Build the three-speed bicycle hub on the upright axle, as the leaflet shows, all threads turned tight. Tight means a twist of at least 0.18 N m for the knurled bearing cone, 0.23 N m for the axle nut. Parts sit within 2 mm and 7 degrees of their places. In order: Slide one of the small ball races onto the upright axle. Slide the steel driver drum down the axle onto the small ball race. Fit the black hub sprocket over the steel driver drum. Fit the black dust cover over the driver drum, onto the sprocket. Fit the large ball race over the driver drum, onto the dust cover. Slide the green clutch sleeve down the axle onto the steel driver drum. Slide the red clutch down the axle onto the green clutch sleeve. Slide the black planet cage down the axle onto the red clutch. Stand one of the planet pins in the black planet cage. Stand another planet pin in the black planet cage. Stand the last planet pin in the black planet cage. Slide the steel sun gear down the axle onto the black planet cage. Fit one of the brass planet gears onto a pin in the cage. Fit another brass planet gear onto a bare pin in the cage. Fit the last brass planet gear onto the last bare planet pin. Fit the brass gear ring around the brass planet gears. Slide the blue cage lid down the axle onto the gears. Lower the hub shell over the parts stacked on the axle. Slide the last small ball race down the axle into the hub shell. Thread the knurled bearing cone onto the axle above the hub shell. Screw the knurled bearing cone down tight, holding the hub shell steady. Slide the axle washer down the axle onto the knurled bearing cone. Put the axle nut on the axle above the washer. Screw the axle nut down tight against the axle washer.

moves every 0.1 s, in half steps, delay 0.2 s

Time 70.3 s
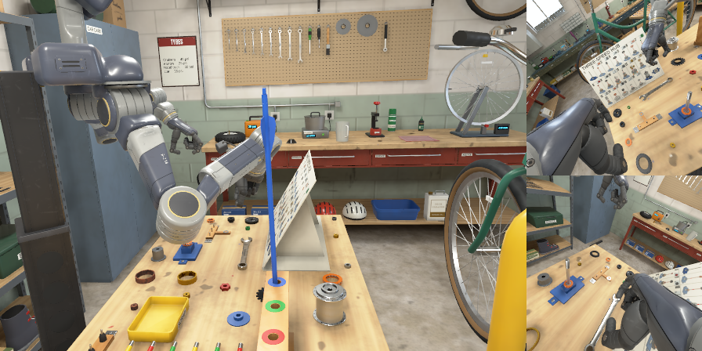C515 R476591504473596496489501599023t516521607i516573608m506544574r490540566l478539560e453568423 L427570572498599485401499512027t516482607i516424607m506456574r490460566l479461560e340549619

R513492485499508497500 L472574430493532500500e484540470
R503496495 L473572429494532501500
R498500499500500500500 L474570427493530503500
L477570427493528503500
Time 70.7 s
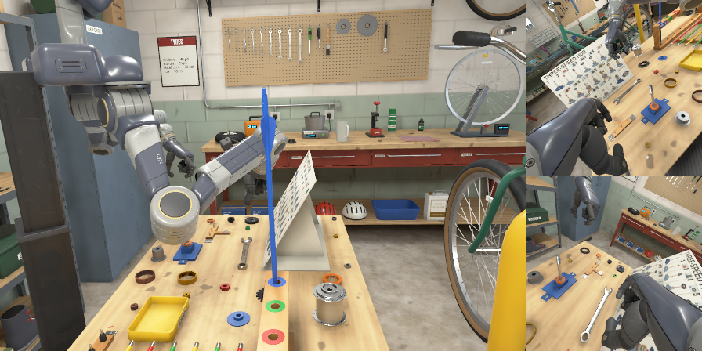C515 R482588499474597499498500600023t516521607i516573608m506544574r490540566l478539560e451566420 L421589554492598481408500539027t516482607i516424607m506456574r490460566l479461560e336561611

L478568425493528503500
L478566422495528504500
L477566419495526504500
L477566419494526506500
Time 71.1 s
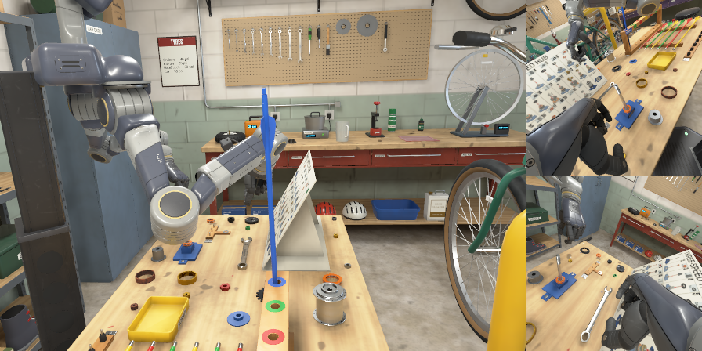C515 R482588499474597500498500600023t516521607i516573608m506544574r490540566l478539560e451566420 L417603539486597479417500556027t516482607i516424607m506456574r490460566l479461560e338565609

R498498499 L481560424494524506500
L484552434495520504500
L487540448496516502500
L490526464497510501500
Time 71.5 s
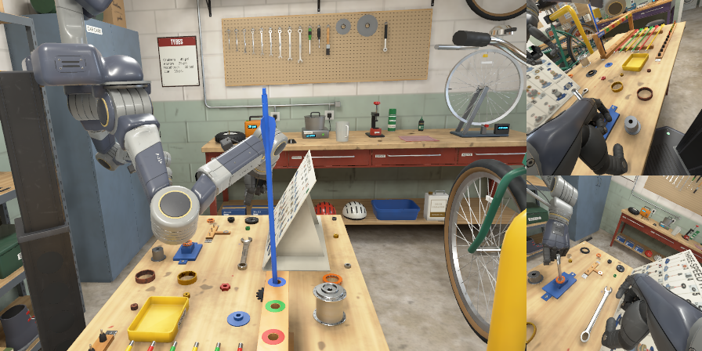C515 R482588499474597500498500600023t516521607i516573608m506544574r490540566l478539560e451566420 L412617522478595479430499571027t516482607i516424607m506456574r490460566l479461560e348572605

L493514481498506499500
hold
L497500498
hold
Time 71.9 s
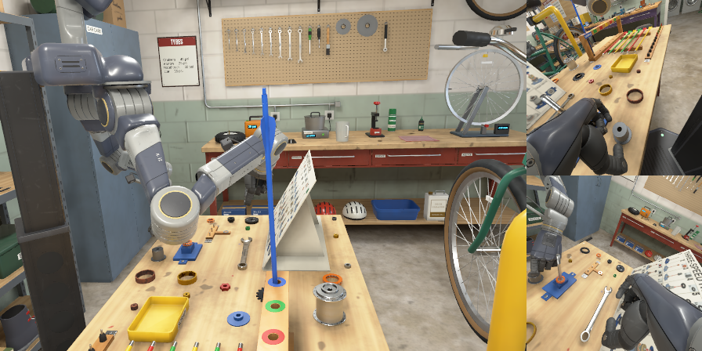C515 R482588499474597500498500600023t516521607i516573608m506544574r490540566l478539560e451566420 L411622516475595479435500576027t516482607i516424607m506456574r490460566l479461560e352575601

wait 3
L497498501
hold
hold
L498506496
L498514489
L500522483499500502500
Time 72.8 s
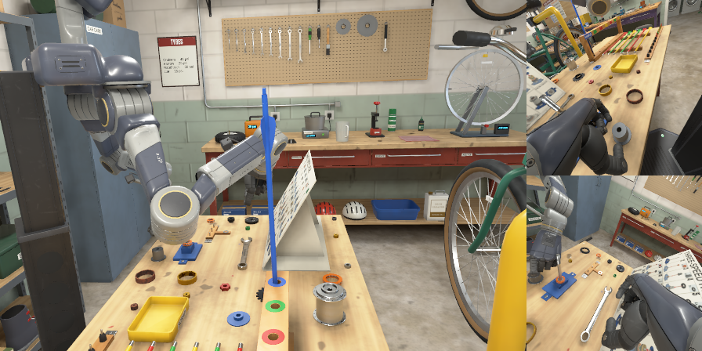C515 R482588499474597500498500600023t516521607i516573608m506544574r490540566l478539560e451566420 L411622515476595479435500576027t516482607i516424607m506456574r490460566l479461560e352575601

L501528481
L500528486500498500500
L500526493
L498524499
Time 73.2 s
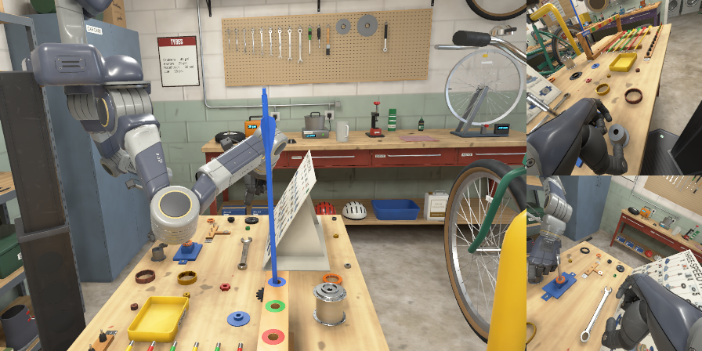C515 R482588499474597500498500600023t516521607i516573608m506544574r490540566l478539560e451566420 L411627512475594479435500576027t516482607i516424607m506456574r490460566l479461560e354578598

L497518501
L497510501
hold
hold
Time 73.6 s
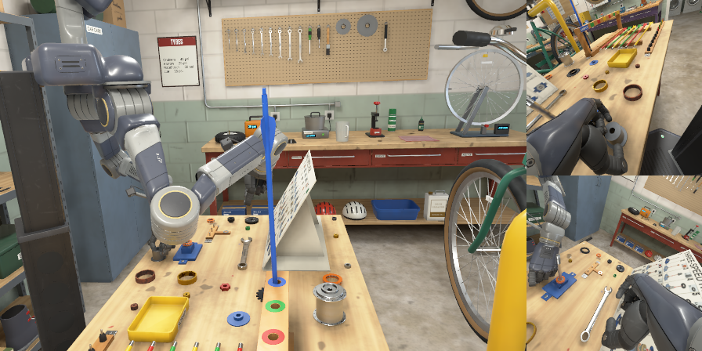C515 R482588499474597500498500600023t516521607i516573608m506544574r490540566l478539560e451566420 L411632511475594478435500576027t516482607i516424607m506456573r490460566l479461560e354578598

Lt500495500i500504500
Li500505500
hold
Li500505500
Li500505500
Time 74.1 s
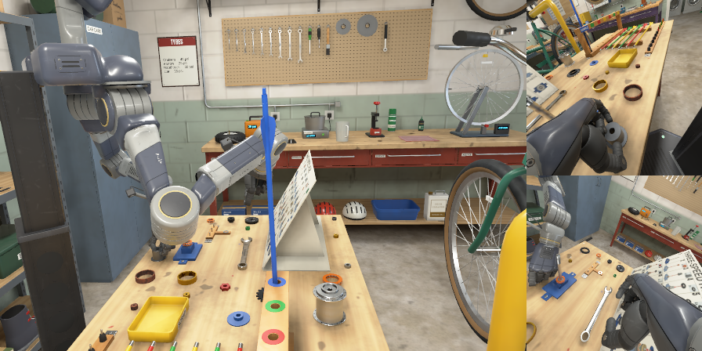C515 R482588499474597500498500600023t516521607i516573608m506544574r490540566l478539560e451566420 L411632511475594478434500576021t516478607i517428607m506457573r490460566l479461560e354578598

Li501505500
Lt501497500i500499500
Lt501496500i500499500
Lt500499499i500502499
Lt500495498i501507498m500500499r500500498l500500498
Lt501491497i502511496m500500497r500500497
